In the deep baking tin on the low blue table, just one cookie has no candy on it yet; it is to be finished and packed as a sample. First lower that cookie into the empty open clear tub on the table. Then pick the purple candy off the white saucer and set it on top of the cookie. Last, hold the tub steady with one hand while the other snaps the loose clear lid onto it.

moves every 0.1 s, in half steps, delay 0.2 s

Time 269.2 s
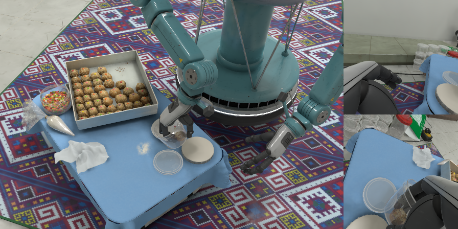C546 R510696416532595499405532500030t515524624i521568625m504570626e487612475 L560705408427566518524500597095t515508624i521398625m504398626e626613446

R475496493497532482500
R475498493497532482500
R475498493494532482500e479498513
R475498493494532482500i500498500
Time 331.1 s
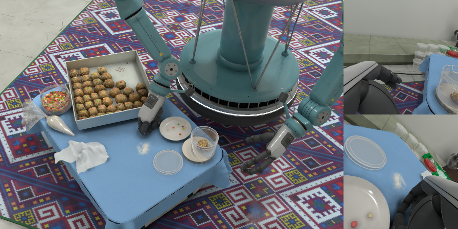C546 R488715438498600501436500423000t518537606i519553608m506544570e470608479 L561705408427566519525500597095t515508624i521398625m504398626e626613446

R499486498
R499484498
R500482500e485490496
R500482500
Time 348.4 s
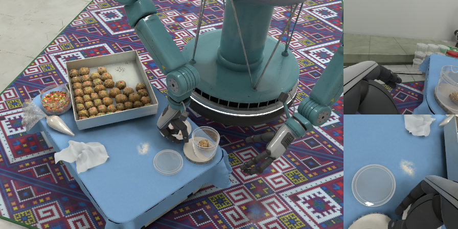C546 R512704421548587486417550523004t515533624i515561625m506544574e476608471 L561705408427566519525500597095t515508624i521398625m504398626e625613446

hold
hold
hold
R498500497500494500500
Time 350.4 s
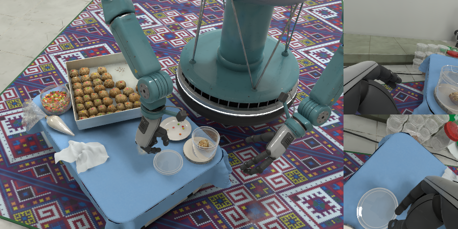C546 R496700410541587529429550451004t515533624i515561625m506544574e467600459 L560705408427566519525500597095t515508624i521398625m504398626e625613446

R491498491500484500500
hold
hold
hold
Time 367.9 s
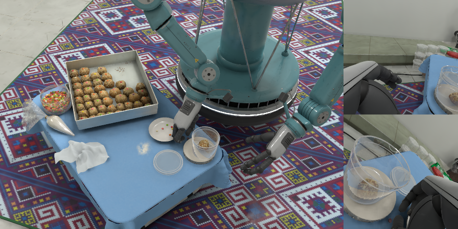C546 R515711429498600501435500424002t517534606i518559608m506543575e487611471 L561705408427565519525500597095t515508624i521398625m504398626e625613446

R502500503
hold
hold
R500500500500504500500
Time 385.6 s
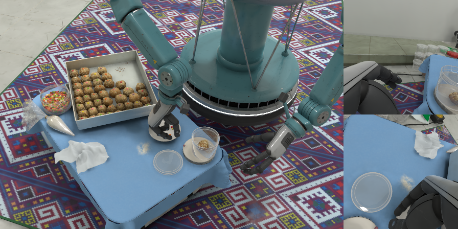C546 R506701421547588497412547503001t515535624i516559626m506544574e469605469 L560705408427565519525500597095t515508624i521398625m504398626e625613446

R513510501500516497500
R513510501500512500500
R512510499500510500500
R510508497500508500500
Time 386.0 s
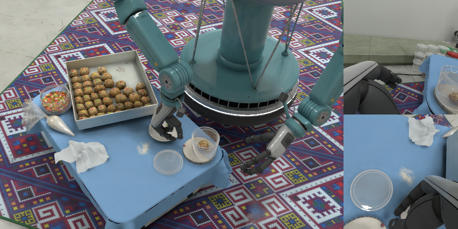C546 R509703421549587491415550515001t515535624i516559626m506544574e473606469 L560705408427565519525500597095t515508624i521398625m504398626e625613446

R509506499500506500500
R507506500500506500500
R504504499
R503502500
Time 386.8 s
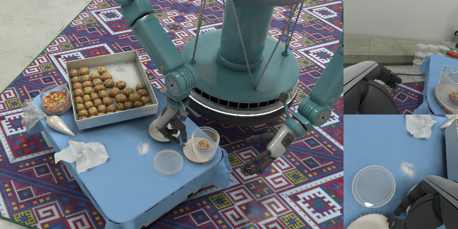C546 R511705421549587488416550521001t515535624i516559626m506544574e476607468 L561705408427565519525500597095t515508624i521398625m504398626e625613446

hold
R502502499
R503506498
R505508496
R505510496
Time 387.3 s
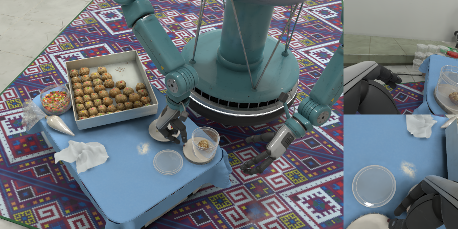C546 R512706420549587488416550521001t515535624i516559626m506544574e477608468 L560705408427565519525500597095t515508624i521398625m504398626e625613446

R505510496
R503508498
R504506499
R504506499
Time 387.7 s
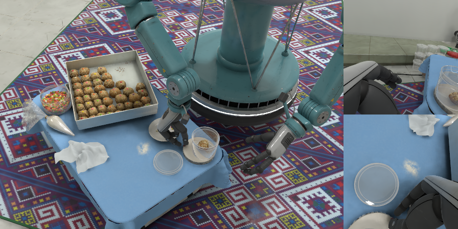C546 R512708420549587488416550521001t515535624i516559626m506544574e479608467 L560705408427565519525500597095t515508624i521398625m504398626e625613446

R504506499
hold
hold
hold
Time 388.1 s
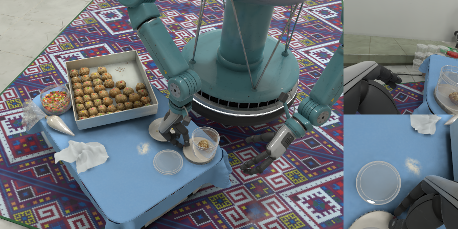C546 R513709420549587488416550521001t515535624i516559626m506544574e481608467 L560705408427565519525500597095t515508624i521398625m504398626e625613446

hold
R500504500
R502506499
hold
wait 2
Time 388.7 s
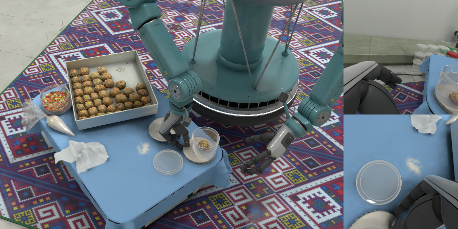C546 R513709420549587488416550521001t515535624i516558626m506544574e482608466 L560705408427565519525500597095t515508624i521398625m504398626e625613446

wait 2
Ri500499500
Rt500501500i500498500m501500499
Ri500498499m501500498
Rt500502499i500498499
Rt500502500m500500498
Rt501500500i500501500m500500501
Rt500501500i500500501m500500501
Rm500499500
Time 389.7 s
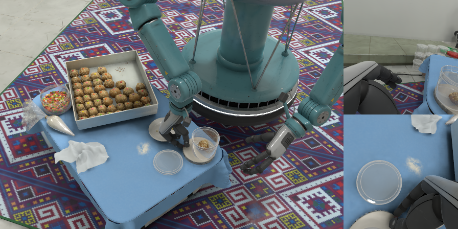C546 R513709420549587488416550521000t515537624i516556625m507544572e482608466 L560705408427565519525500597095t515508624i521398625m504398626e625613446

Ri500499500m500500499
Rt500501500i500498499
Rm500500499
Rt500501500
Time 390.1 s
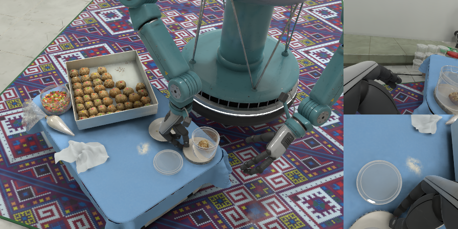C546 R513709420549587488416550521000t515537624i516556625m507544572e482608466 L560705408427565519525500597095t515508624i521398625m504398626e625613446

hold
Ri500501500m500500502
Rm500500501
hold
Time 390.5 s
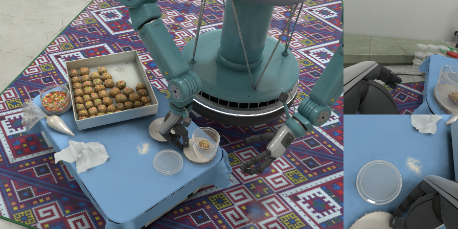C546 R513709420549587488416550521000t515538624i516555625m507544572e482608466 L560705408427565519525500597095t515508624i521398625m504398626e625613446

Ri500499500m500500499
hold
Rm500500499
Rm500500499
hold
R498498501
R496490501
R488482501500498500500
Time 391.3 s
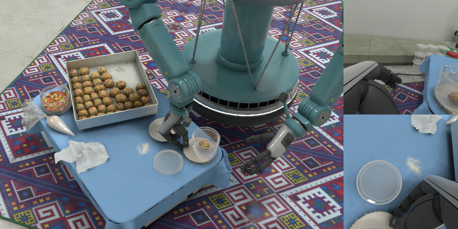C546 R513709420549587488416550521000t515538624i516554625m507544572e481608466 L560705408427565519525500597095t515508624i521398625m504398626e625613446

R479472498500494500500
R474470494500490500500
R484482495500492500500
hold
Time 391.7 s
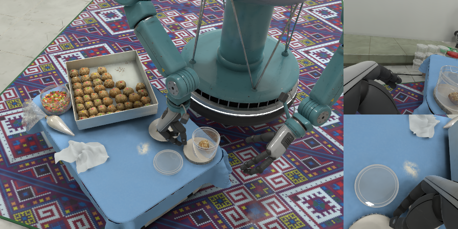C546 R510705419549587489415550519000t515538624i516554625m507544571e475607468 L560705408427565519525500597095t515508624i521398625m504398626e625613446

hold
R495498496500496500500i500501500
R489496491500490500500t500498500i500503500m500500501
R481494484500484503500t499496501i499505501m500500502
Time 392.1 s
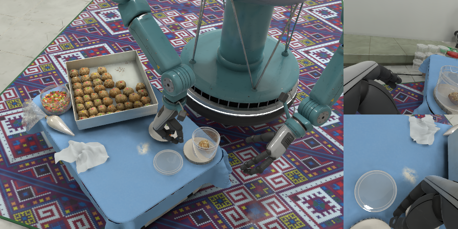C546 R509703419549587491415550516000t515538624i516554625m507544571e474607468 L560705408427565519525500597095t515508624i521398625m504398626e625613446

R473492477500476503500t500496501i499505501
R467490472500470503500m500500502
R466488470500468503500t500498500i500502500
R470488472501470502500
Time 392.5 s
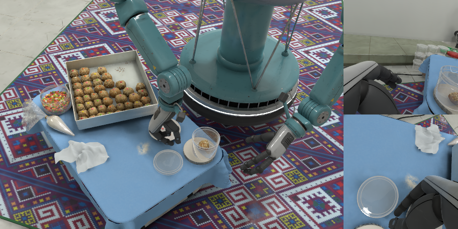C546 R504702415549587497413549504002t515535625i516559626m507544573e471604465 L560705408427565519525500597095t515508624i521398625m504398626e625613446

R473490473501472502500
R477494479500480503500
R486496488500486503500
hold
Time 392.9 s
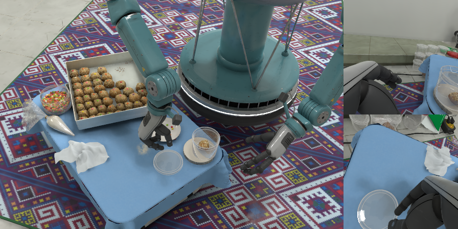C546 R498700410547588508413547485004t515533625i516560625m507544574e469602461 L561705408427565519525500597095t515508624i521398625m504398626e625613446

hold
R498500501
hold
R500500500t500498500i499503500
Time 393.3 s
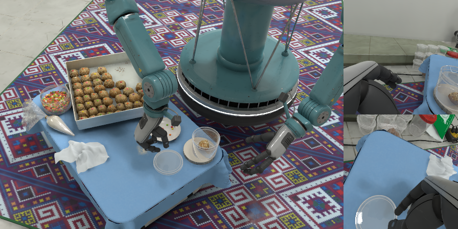C546 R497699409546588510413547482004t515533625i516560625m507544574e469601461 L560705408427565519525500597095t515508624i521398625m504398626e625613446

R502500499500498500500t500496500i499504500
hold
R503498500500494500500
R504496502498492501500
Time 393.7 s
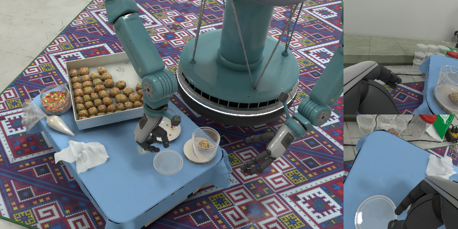C546 R497699409546588510414547481007t515531625i515563625m507544574e469601461 L560705408427565519525500597095t515508624i521398625m504398626e625613446

R504494502497490502500
R504494502497486502500
R504494502498484504500
R506492501498482504500e491494494
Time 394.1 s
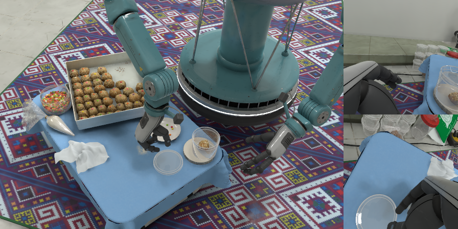C546 R497698409544589512414545475009t515529625i515564625m507544574e468601461 L560705408427565519525500597095t515508624i521398625m504398626e625613446

R508492501496480505500e491492494
R508490501495478504500
R508490501495476504500
R510490503496474505500
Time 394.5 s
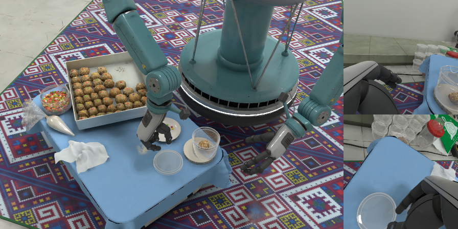C546 R499697410539591515417542462009t515529625i515564625m507544574e466600461 L561705408427565519525500597095t515508624i521398625m504398626e625613446

R512488503495472506500
R511488505495470506500
R511488505495468506500
R514488505495468506500
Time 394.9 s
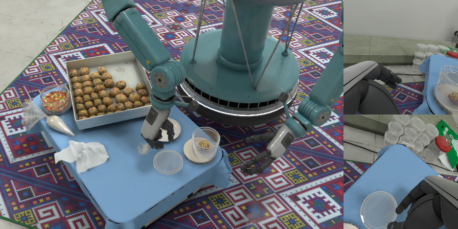C546 R501695411532593519425537445009t515529625i515564625m507544574e464599461 L560705408427565519525500597095t515508624i521398625m504398626e625613446

R515488504495466506500
R516486505495464506500
R516486505493464508500e488490494
R519486509493464508500e490490493
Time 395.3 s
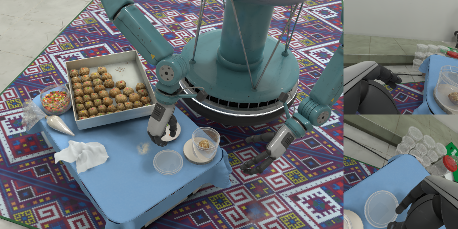C546 R503692412522595522439531427009t515529625i515564625m507544574e462598461 L560705408427565519525500597095t515508624i521398625m504398626e625613446

R520486507493464508500e491492494
R521486509495464506500e493492498
R521488509494462502500e490492497
R521488509493462500500e487490499
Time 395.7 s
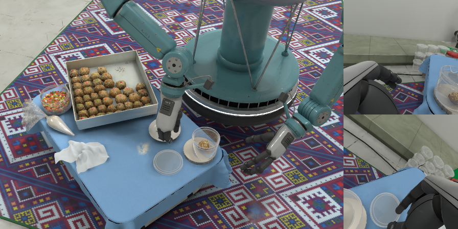C546 R507689413511597522459524412009t515529625i515564625m507544574e460596460 L560705408427565519525500597095t515508624i521398625m504398626e625613446

R523488511492460499500e487490499
R524488512492460499500e487490499
R523490511493462498500
R524492509493462498500
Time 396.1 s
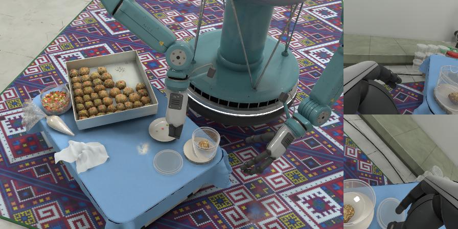C546 R511686415504598518486519403009t515529625i515564625m507544574e458594460 L561705408427565519525500597095t515508624i521398625m504398626e625613446

R523492511494462499500
R521494512494462499500
R519496509492464499500
R519498509492464499500e495490489
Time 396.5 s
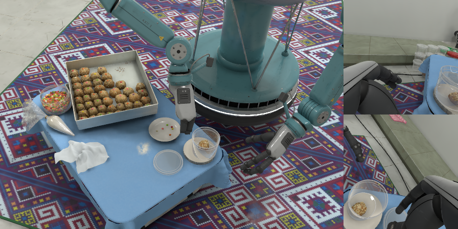C546 R516685417501599514514514402009t515529625i515564625m507544574e456593459 L560705408427565519525500597095t515508624i521398625m504398626e625613446

R516500508493464498500
R515502507494466499500
R512506506494468499500
R511506505494470499500
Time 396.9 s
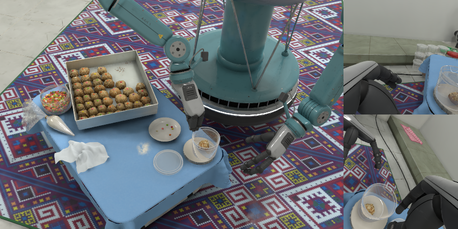C546 R519684419499600508540508409009t515529625i515564625m507544574e455591457 L560705408427565519525500597095t515508624i521398625m504398626e625613446

R508508504496470498500
R505508504496472498500
R502510503496474498500
R500510500496476498500
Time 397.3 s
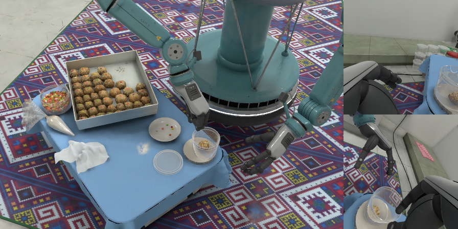C546 R522686420498600504559505420009t515529625i515564625m507544574e455590455 L561705408427565519525500597095t515508624i521398625m504398626e625613446

R500512500498478497500
R500510500499480498500
R500510500499482498500
R500508500499486498500
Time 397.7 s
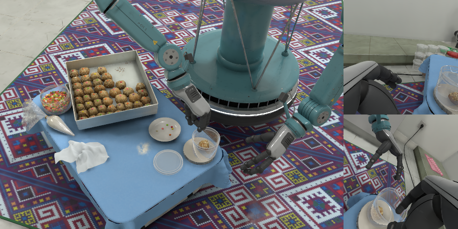C546 R522688420499600501572502431009t515529625i515564625m507544574e456589453 L561705408427565519525500597095t515508624i521398625m504398626e625613446

R497508500499488498500
R500506500499490498500
R500504500500494500500
R500502500500496500500
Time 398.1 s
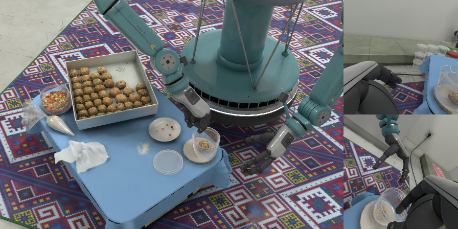C546 R522690420500600500579500439009t515529625i515564625m507544574e457589452 L560705408427565519525500597095t515508624i521398625m504398626e625613446

hold
hold
hold
R501504502t500502500i500499500
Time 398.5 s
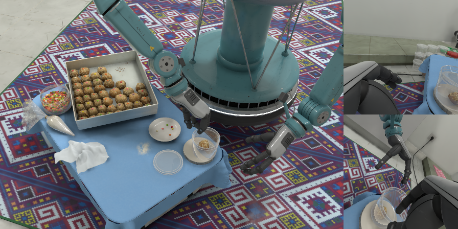C546 R522690420500600500581500441009t515529625i515564625m507544574e457589452 L560705408427565519525500597095t515508624i521398625m504398626e625613446

R501508502t500503499i500498499m500500499
R500510500t500503500i500498500m499500500
R500510500
R500510500t500501500i500499500m500500499
R500508500t500501500i500499500m500500501
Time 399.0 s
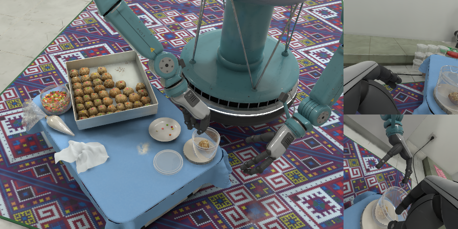C546 R522692420500600500581500441006t515532624i515562625m506544574e458590452 L560705408427565519525500597095t515508624i521398625m504398626e625613446

R500506500t500502500i500498500m500500499
Rm500500499
Rm500499500
Rm500500501
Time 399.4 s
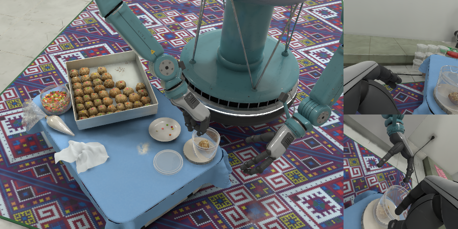C546 R522694420500600500581500441004t515533624i515561625m506544574e459591453 L560705408427565519525500597095t515508624i521398625m504398626e625613446

hold
hold
Rt500502500i500499500
Rt500502499i500498499m500500499
Rt500501500i500499500m500500499
Rt500502500i500498500
Rt500501500i500499500m500500499
Rm500500498
Rm500500501
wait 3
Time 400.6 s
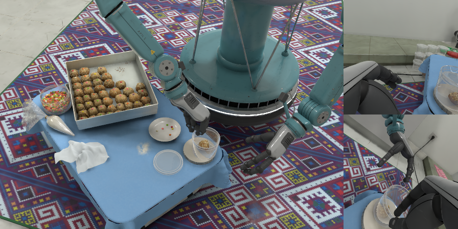C546 R522694420500600500581500441000t515537624i516557625m506543574e459591453 L560705408427565519525500597095t515508624i521398625m504398626e625613446

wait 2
Ri500501500
Rt500501500i500501500m500500499
Ri500500501m500500501
Ri500500501m500500499
Ri500499500m500500499
Ri500498499m500500499
Rt500501500i500498499
Rt499500500i500499500m500500501
Rm500499500
Rm500500499
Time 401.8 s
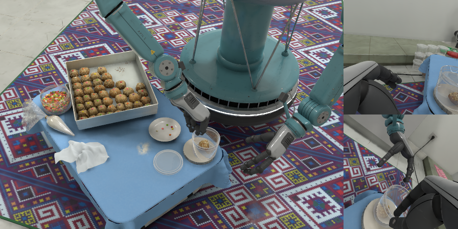C546 R522694420500600500581500441000t515538624i516556625m506543573e459591453 L560705408427565519525500597095t515508624i521398625m504398626e625613446

Rt500501500m500500498
Rt500499500i500501500m500500501
Rt500501500i500499500m500500501
Rm500500499
hold
hold
Ri500499500
Rt500501500
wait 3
Rt500500499
Rt500499500i500501500
Rt500498500i500502500
Rt500497500i500503500
hold
Rt500498500m500500501
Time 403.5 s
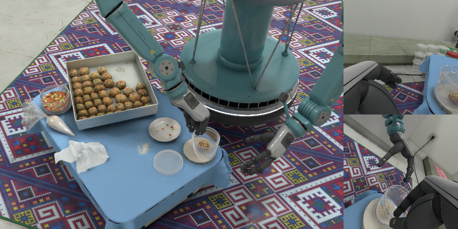C546 R522694420500600500581500441000t515537624i516556625m506543572e459591453 L560705408427565519525500597095t515508624i521398625m504398626e625613446

Rm500500502
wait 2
R500498500m500500501
R500494500
R500492500
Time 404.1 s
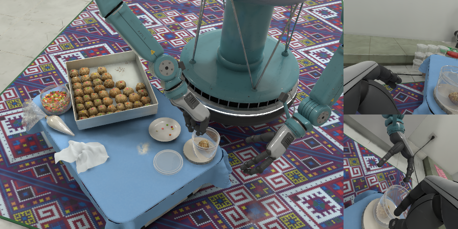C546 R522693420500600500581500441001t515535624i516558626m506543574e459591453 L560705408427565519525500597095t515508624i521398625m504398626e625613446

R500494500
R500496500
hold
hold
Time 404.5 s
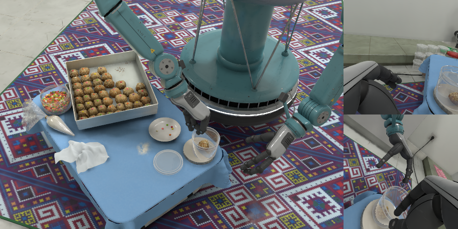C546 R522692420500600500581500441001t515535624i516558626m506543574e458590452 L561705408427565519525500597095t515508624i521398625m504398626e625613446

hold
Rt500504500i500495500
hold
Rt500504500i500495500
Rt500504500i500495499
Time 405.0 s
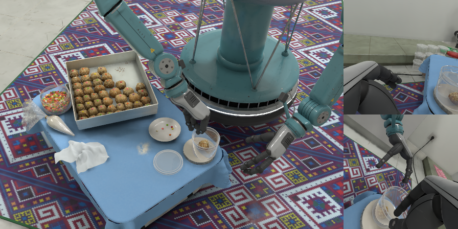C546 R522692420500600500581500441000t515537624i516555626m506543574e458590452 L560705408427565519525500597095t515508624i521398625m504398626e625613446

Rt500504500
Rt500504500
Rt500500499i500498499m500500499
Rm500500498
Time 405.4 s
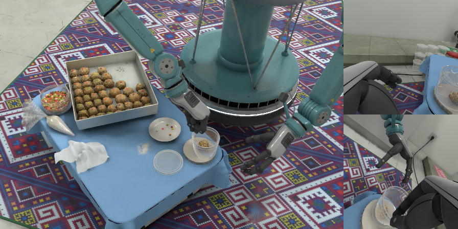C546 R522692420500600500581500441000t515541624i517552625m506543574e458590452 L560705408427565519525500597095t515508624i521398625m504398626e625613446

Rt500501500i500497500
Rm500500498
hold
hold
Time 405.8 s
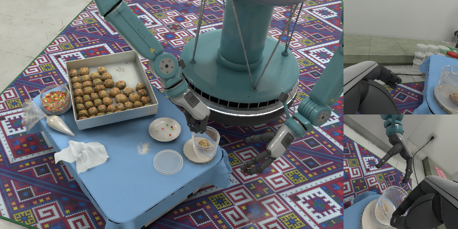C546 R522692420500600500581500441000t515541624i517550625m506543572e458590452 L560705408427565519525500597095t515508624i521398625m504398626e625613446

hold
hold
hold
hold
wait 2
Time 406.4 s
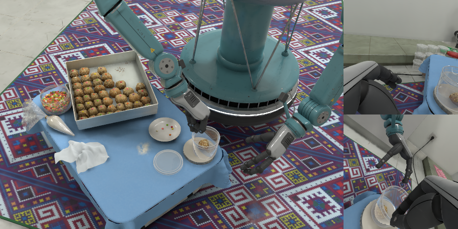C546 R522692420500600500581500441000t515541625i517550625m506543572e458590452 L560705408427565519525500597095t515508624i521398625m504398626e625613446

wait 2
Rt501499499i500502500m500500501
Rt500495500i499507501m500500502
Rt500494500i499509501m500500503
Rt500494500i499508500
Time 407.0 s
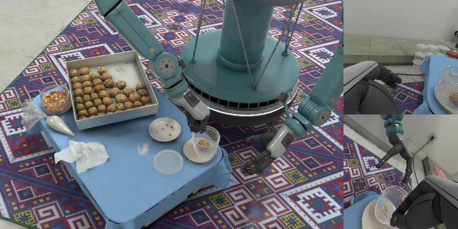C546 R522692420500600500581500441000t515541624i517551625m506543572e458590452 L560705408427565519525500597095t515508624i521398625m504398626e625613446

hold
hold
Ri500501500
hold
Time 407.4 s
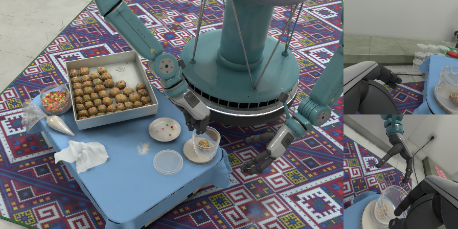C546 R522692420500600500581500441002t515534624i516559625m506543575e458590452 L560705408427565519525500597095t515508624i521398625m504398626e625613446

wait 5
R500496500
R498490501
R494490505
R490494507
R489498508
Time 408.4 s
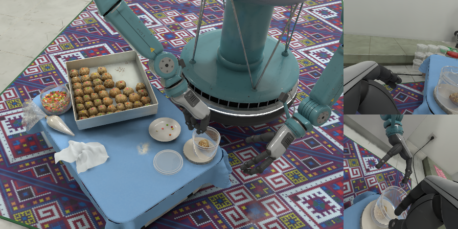C546 R521691420500600500581500441002t515534624i516559625m506543575e457589452 L560705408427565519525500597095t515508624i521398625m504398626e625613446

R489500508
R492502506
R497504502
hold
